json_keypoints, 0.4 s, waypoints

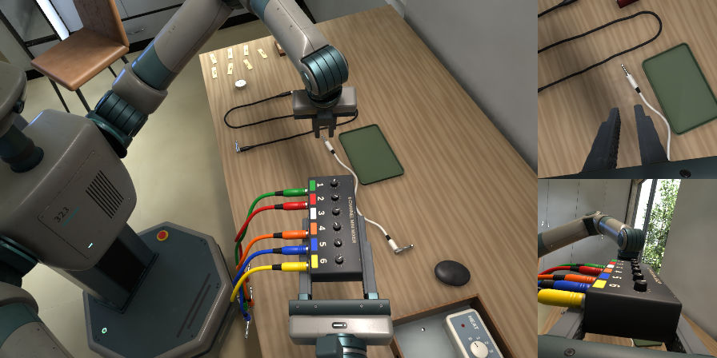R 696 38 1078, -34 94 0, 94 34 3, 70. L 570 372 905, -11 29 -95, 94 34 -1, 21. Camera 777 -232 1601, -33 50 -80, 91 38 -14
{"right": {"points": [736.8, -74.2, 1077.5, 653.3, 23.0, 1076.5, 737.7, 53.9, 1079.3]}, "left": {"points": [583.5, 338.0, 1019.5, 589.6, 379.4, 905.1, 550.8, 365.3, 905.4]}}

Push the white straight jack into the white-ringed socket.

{"right": {"points": [736.9, -73.8, 1078.1, 658.0, 25.1, 1078.0, 733.1, 52.7, 1079.7]}, "left": {"points": [587.3, 400.5, 943.9, 582.8, 438.2, 828.2, 550.6, 412.4, 828.5]}}
